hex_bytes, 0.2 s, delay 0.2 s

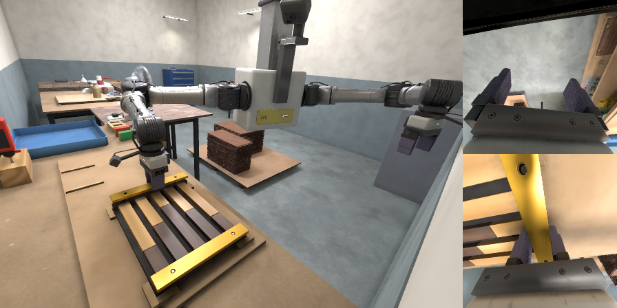R -225 365 566, -1 100 -1, -65 0 76, 33. L 603 227 615, 0 100 0, -92 0 -39, 94. Base. Camera 436, 2 41 91, 100 -5 0

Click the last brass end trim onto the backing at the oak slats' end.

7FE800842800800800FEE800800800800800800000800800800
